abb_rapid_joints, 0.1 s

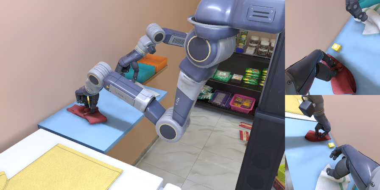R joints 42 52 -82 105 41 -70 22, 479 -59 109, 0 1 -100, 82 57 0, 36, tips 15 21 124, 24 72 125, 6 72 125, -10 40 66, -21 39 60. L joints -15 21 15 88 13 -73 -28, 545 118 32, 3 -2 -100, -89 46 -4, 6, tips 14 -32 124, 24 -52 126, 7 -55 125, -10 -42 58, -22 -41 53. Torso joints 641. Base. Camera -77 908 615, 39 -80 -46, -89 -46 5
T_ROB_R: MoveAbsJ [41.7,52.3,-82.0,105.1,41.0,-70.4,21.7], vmax, fine, tool0;
T_ROB_R: g_MoveTo 35.9;
T_ROB_R: Set_thumb [15.1,21.4,124.2];
T_ROB_R: Set_index [23.9,72.3,124.8];
T_ROB_R: Set_middle [6.2,72.3,125.2];
T_ROB_R: Set_ring [-10.0,40.0,66.1];
T_ROB_R: Set_little [-21.0,38.8,59.9];
T_ROB_L: MoveAbsJ [-15.3,20.6,15.4,88.3,12.7,-73.2,-28.3], vmax, fine, tool0;
T_ROB_L: g_MoveTo 6.3;
T_ROB_L: Set_thumb [13.6,-32.4,124.3];
T_ROB_L: Set_index [24.0,-52.4,126.4];
T_ROB_L: Set_middle [6.5,-55.1,125.4];
T_ROB_L: Set_ring [-9.7,-41.7,57.9];
T_ROB_L: Set_little [-21.7,-41.4,52.7];
Set_torso [640.7];
Set_base [0.0,0.0,0.0];

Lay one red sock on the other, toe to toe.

T_ROB_R: Set_thumb [15.1,21.5,124.2];
T_ROB_R: Set_middle [6.4,72.7,125.8];
T_ROB_R: Set_ring [-10.0,40.1,65.5];
T_ROB_R: Set_little [-20.7,38.7,59.9];
T_ROB_L: MoveAbsJ [-15.4,21.3,15.2,87.4,12.4,-72.9,-28.1], vmax, fine, tool0;
T_ROB_L: g_MoveTo 37.0;
T_ROB_L: Set_thumb [15.6,-19.4,124.3];
T_ROB_L: Set_index [24.0,-73.4,126.4];
T_ROB_L: Set_middle [6.5,-74.1,125.4];
T_ROB_L: Set_ring [-9.7,-40.5,64.5];
T_ROB_L: Set_little [-20.8,-39.1,58.1];
Set_base [-0.1,-0.2,0.0];
